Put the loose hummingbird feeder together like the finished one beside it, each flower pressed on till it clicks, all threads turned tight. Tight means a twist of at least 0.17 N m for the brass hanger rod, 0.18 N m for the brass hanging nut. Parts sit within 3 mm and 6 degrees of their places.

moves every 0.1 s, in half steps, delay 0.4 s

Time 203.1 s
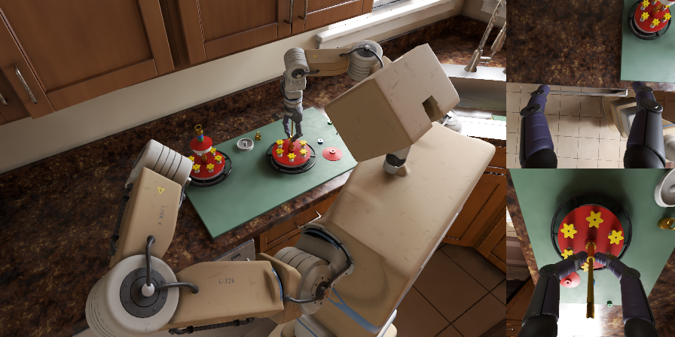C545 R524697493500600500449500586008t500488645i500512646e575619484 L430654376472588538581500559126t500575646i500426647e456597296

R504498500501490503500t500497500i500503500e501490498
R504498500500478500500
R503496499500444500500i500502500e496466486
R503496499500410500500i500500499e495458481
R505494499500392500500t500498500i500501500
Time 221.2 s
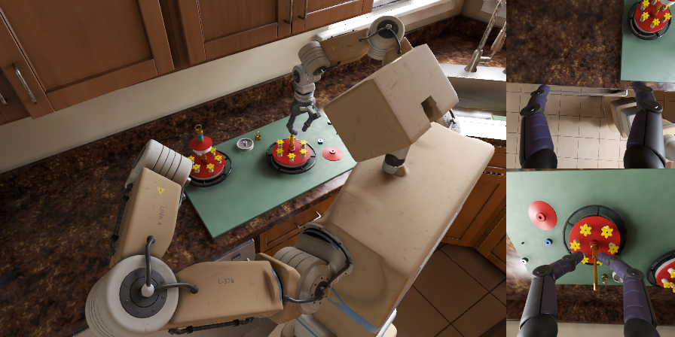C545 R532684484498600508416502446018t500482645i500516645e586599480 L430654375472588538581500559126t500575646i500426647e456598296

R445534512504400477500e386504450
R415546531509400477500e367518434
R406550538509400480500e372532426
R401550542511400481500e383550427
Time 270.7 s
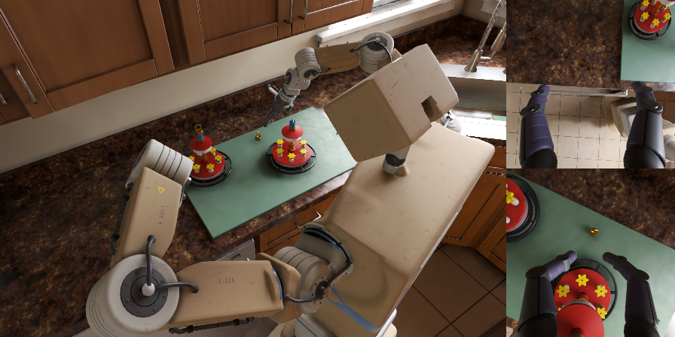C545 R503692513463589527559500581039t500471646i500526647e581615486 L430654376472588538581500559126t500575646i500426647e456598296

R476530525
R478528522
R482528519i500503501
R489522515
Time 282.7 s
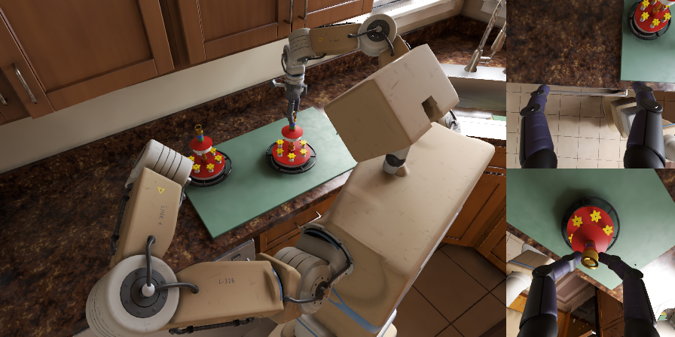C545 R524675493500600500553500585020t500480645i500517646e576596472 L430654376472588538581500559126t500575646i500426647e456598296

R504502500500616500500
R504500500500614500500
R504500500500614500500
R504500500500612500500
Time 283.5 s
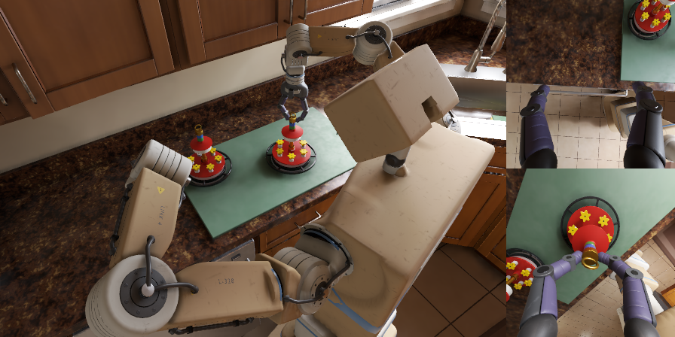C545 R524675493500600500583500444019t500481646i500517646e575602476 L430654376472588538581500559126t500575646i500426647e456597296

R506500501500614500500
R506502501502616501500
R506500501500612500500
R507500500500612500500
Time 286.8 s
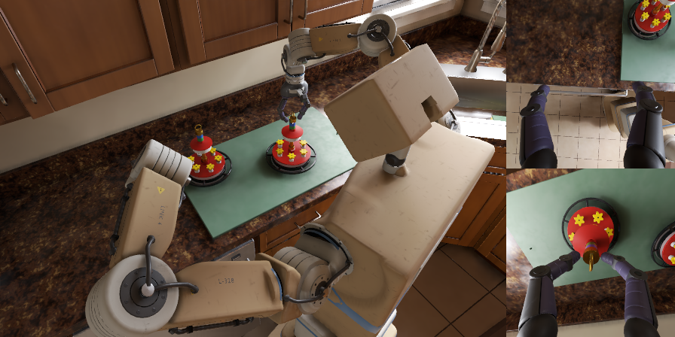C545 R524675493500600500407500464032t500476646i500524646e576595471 L430654376472588538581500559126t500575646i500426647e456598296

R504498500500380500500e496504500
R504498500500380500500e496504500
R503498499499378502500
R503498499499380502500e495502497
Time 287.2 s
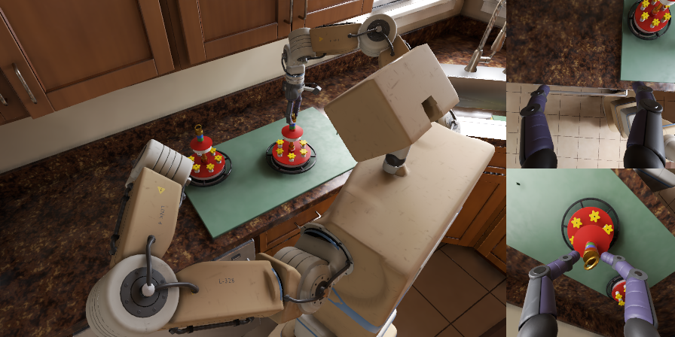C545 R524675493500600499477499403032t500475646i500524646e576595471 L430654376472588538581500559126t500575646i500426647e456598296

R505498499500378500500e496506500
R505498499500380500500e495506501
R504498500500378500500e494504499
R503498499499378502500e494504499
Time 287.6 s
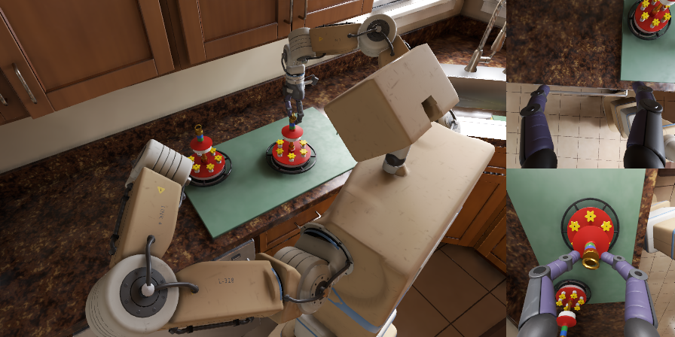C545 R524675493500600499558499418032t500475646i500524646e576594471 L430654376472588538581500559126t500575646i500426647e456598296

R503498499499378502500e496502500
R503498499499378502500e496502500
R504498500500378500500e496504500
R504498500500378500500
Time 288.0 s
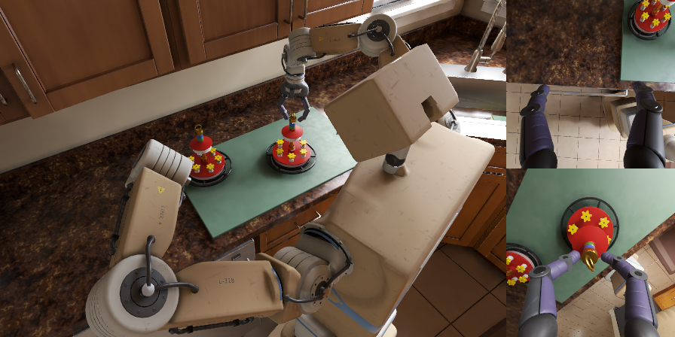C545 R524675493500600500598500478032t500475646i500524646e576595471 L430654376472588538581500559126t500575646i500426647e456598296

R503498499499378502500e495500497
R504498498499388502500
R505498499500428500500
R504498500500470500500
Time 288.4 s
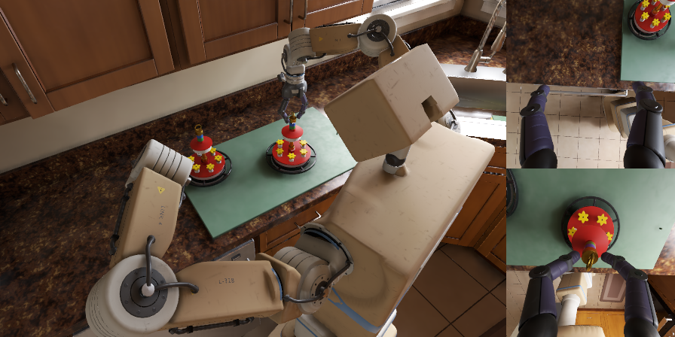C545 R524675493500600499573500568032t500475646i500524646e576594471 L430654376472588538581500559126t500575646i500426647e456598296

R503498499
hold
Rt500504500i500495500
R503498499500502500500
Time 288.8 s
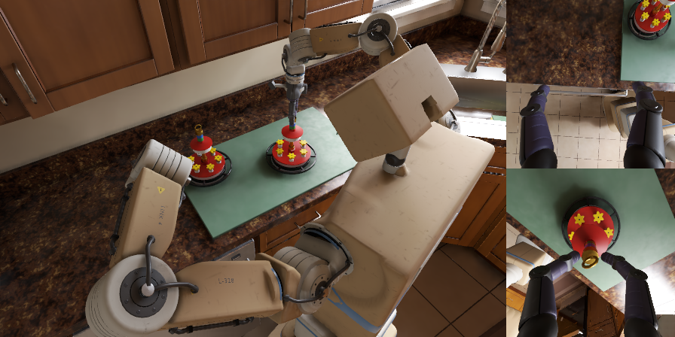C545 R524675493500600500518500598032t500475646i500524646e576593470 L430654376472588538581500559126t500575646i500426647e456598296

R504496498500504500500t500504500
R504496498500508500500t500504500i500495500
R503498499502510501500t500505500i500495500
R503500499502516501500t500501500i500498500
R503500499500524500500t500503499i500494498
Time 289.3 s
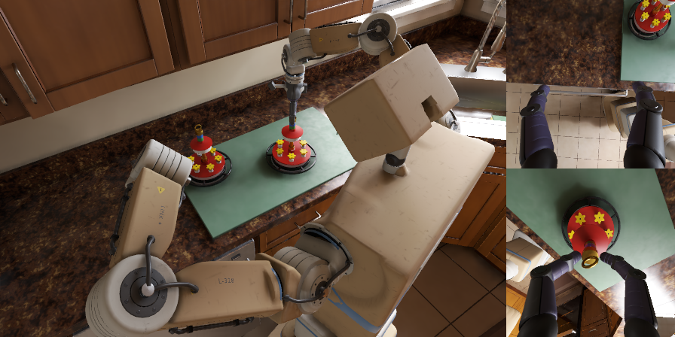C545 R524675493500600499518501598025t500478646i500520646e576593470 L430654376472588538581500559126t500575646i500426647e456598296

R503500499500538500500t500507497i500489496
R503502499500554500500t500509497i500487495
R505502499500580500500t500508497
R505502499500602500500t500509497i500487495
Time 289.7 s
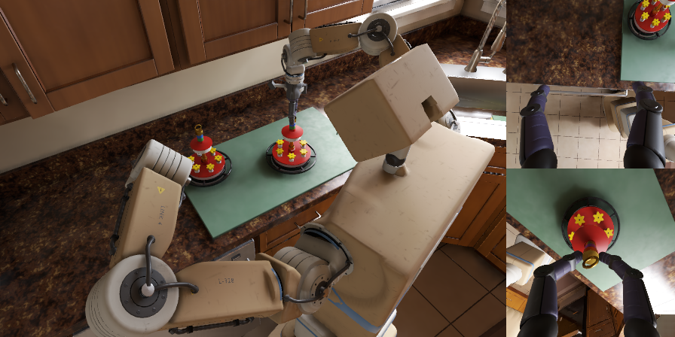C545 R524674493500600500527500596022t500480646i500519647e576594470 L430654376472588538581500559126t500575646i500426647e456598296

R504502498500614500500
R503502499500616500500
R503502499500616500500
R504500498500618500500
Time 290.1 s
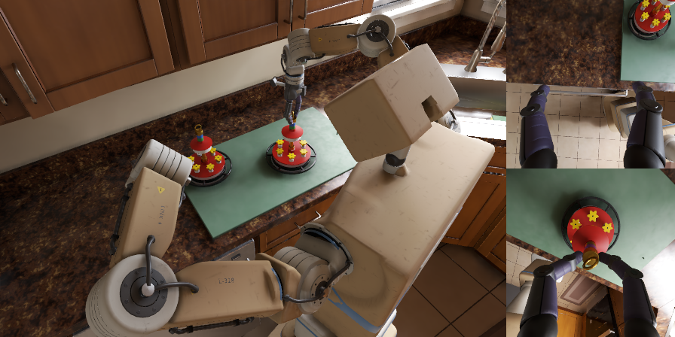C545 R524675493500600500558500581020t500481646i500518646e575596472 L430654376472588538581500559126t500575646i500426647e456598296

R504500498500616500500
R504502498500616500500
R503502499501616498500
R503500499501618498500
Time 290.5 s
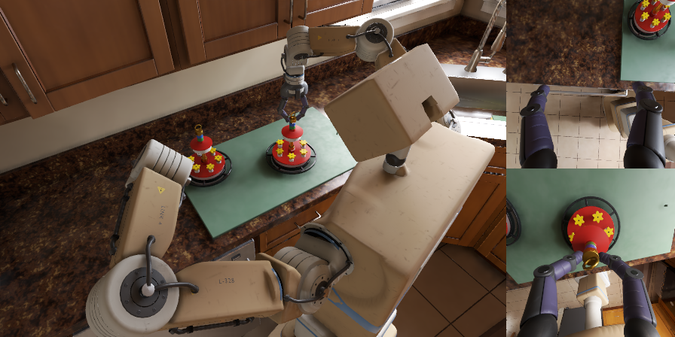C545 R524675493500600499600500503019t500482646i500517646e575600475 L430654376472588538581500559126t500575646i500426647e456598296

R503500499500618500500
R505502499500616500500
R505502499500616500500
R503500499500616500500
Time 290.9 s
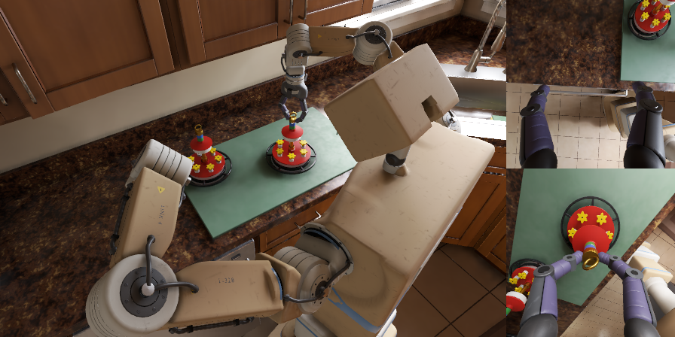C545 R524675493500600500571500430019t500482645i500517646e574602476 L430654376472588538581500559126t500575646i500426647e456598296

R503500499500616500500
R504502500500618500500
R505502499500616500500
R505500499500616500500
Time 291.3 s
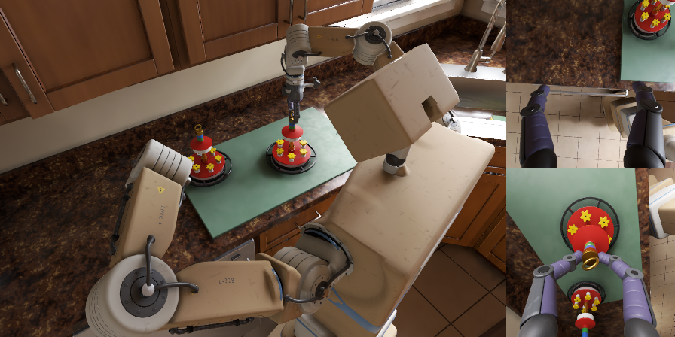C545 R524675493500600500497500400019t500482646i500517646e575602476 L430654376472588538581500559126t500575646i500426647e456598296

R504500500500616500500
R504500500500618500500
R505500499500618500500
R505500499500618500500
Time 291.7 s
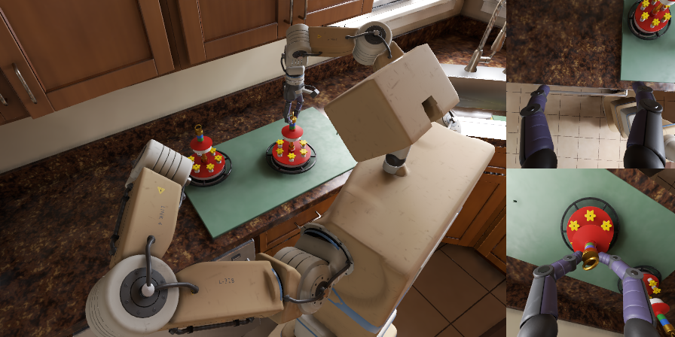C545 R524675493500600500425500433019t500482646i500517646e575602476 L430654376472588538581500559126t500575646i500426647e456598296

R504502500500616500500
R504500500500616500500
R505500499500618500500
R504502498500608500500
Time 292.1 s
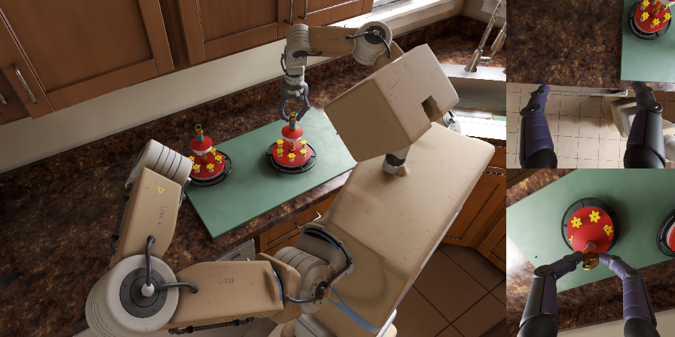C545 R524675493500600500400500509019t500482645i500518646e575602476 L430654376472588538581500559126t500575646i500426647e456598296

R503500499500570500500
R504500500500530500500
hold
hold
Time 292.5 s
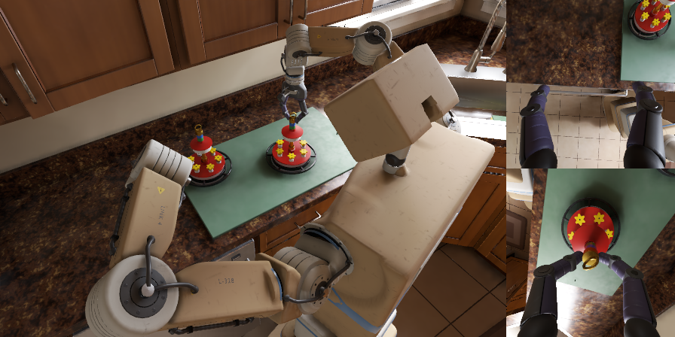C545 R524675493500600500431500573019t500482645i500518646e575602476 L430654375472588538581500559126t500575646i500426647e456598296

R504498500t500506498i500491497
R505498499500496500500t500502499i500497499
R504498498500488500500t500499500i500501500
R503496499500476500500t500497500i500503500e497488489
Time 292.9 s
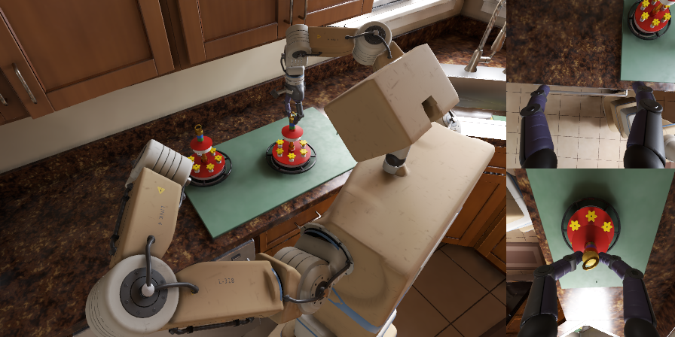C545 R524675493500600500458500591019t500482645i500518646e575602476 L430654375472588538581500559126t500575646i500426647e456598296

R503496499500440500500t500496500i500504500e499470478
R505494499500404500500
R505496499499382502500t500498500
R504496500499378502500t500498500i500502500
